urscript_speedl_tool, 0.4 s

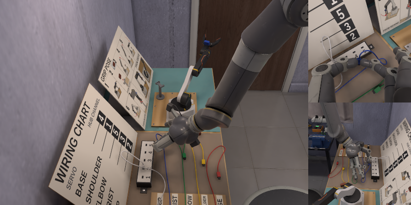R -20 807 688, -66 72 23, 54 24 81, 4, tips 0 -16 159, 30 96 176, 0 11 161, -30 108 170. Camera 888, -3 66 75, 100 5 0

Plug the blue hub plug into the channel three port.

speedl(in_tool([0.040, 0.006, 0.022, 0.23, 0.46, -0.48]), a=5)
rq_move(255)
set_thumb([0.000, 0.000, 0.000])
set_index([0.000, 0.000, 0.000])
set_middle([0.000, 0.000, 0.000])
set_ring([0.000, -0.016, 0.007])
